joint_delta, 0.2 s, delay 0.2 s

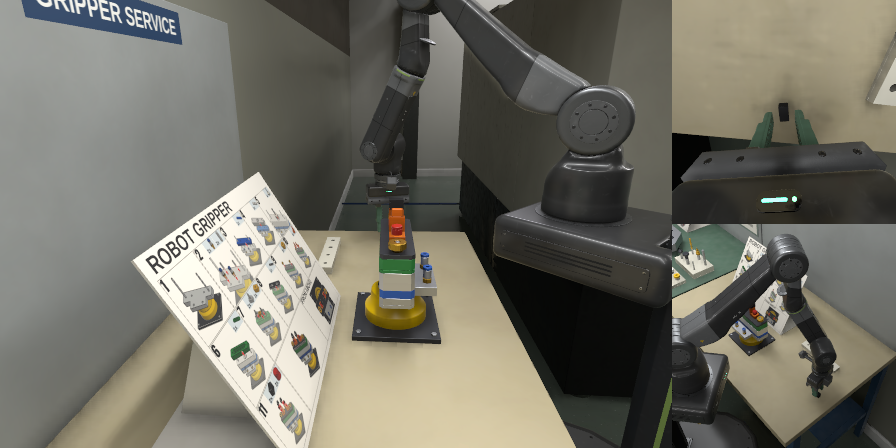R joints -19 59 94 0 27 50, 518 92 818, 0 0 -100, 52 86 0, 31. Torso joints 543. Base. Camera -294 848 1201, 77 -55 -32, -59 -81 -3

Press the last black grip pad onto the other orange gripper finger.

R500526494500480500500
